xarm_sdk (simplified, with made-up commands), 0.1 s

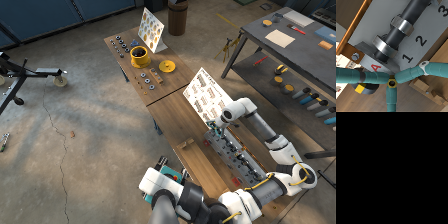R 485 -131 168, 0 0 -100, -91 43 0, 8, tips 0 -10 166, 9 6 167, -10 5 167. Base. Camera 91 22 1016, 39 21 -90, 46 -89 0
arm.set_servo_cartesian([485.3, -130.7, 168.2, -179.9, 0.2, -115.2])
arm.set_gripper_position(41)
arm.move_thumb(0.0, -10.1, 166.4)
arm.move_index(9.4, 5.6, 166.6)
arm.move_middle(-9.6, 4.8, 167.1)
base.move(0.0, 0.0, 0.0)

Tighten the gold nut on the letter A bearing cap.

arm.set_servo_cartesian([484.8, -131.0, 168.5, -180.0, 0.2, -153.2])
arm.set_gripper_position(0)
arm.move_thumb(0.0, -3.6, 162.8)
arm.move_index(2.0, 1.3, 161.7)
arm.move_middle(-0.6, 0.2, 161.9)
base.move(0.0, -0.1, 0.0)
